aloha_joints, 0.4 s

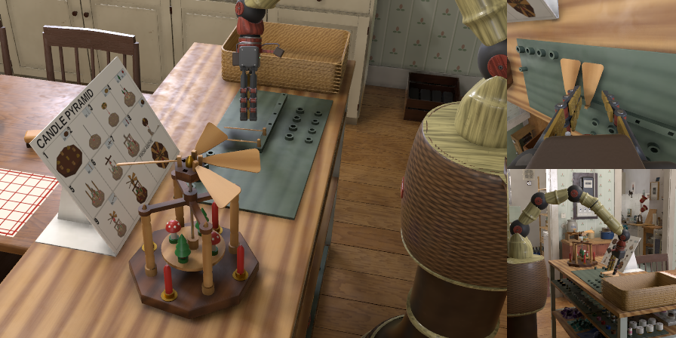R joints 22 37 31 68 23 61 -45, 637 -143 72, -10 40 -91, 12 -90 -41, 44. Torso joints 310. Base. Camera 308 1301 907, 17 -80 -57, -97 -22 2
[0.383, 0.648, 0.535, 1.185, 0.398, 1.063, -0.777, 0.34, 0.310, 0.000, 0.000, 0.000]

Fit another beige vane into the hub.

[0.380, 0.652, 0.539, 1.185, 0.401, 1.054, -0.778, 0.34, 0.310, 0.000, 0.000, 0.000]
